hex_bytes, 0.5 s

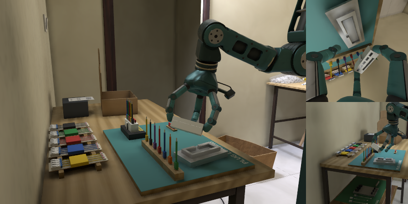R 97 193 614, -32 86 -39, -25 -48 -84, 91, tips 0 -55 152, 46 27 152, -46 27 152. Base. Camera 302, 0 21 98, 100 1 0

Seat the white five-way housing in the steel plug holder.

8467698149AA99B43C7C5800800800800800800800800800800800800
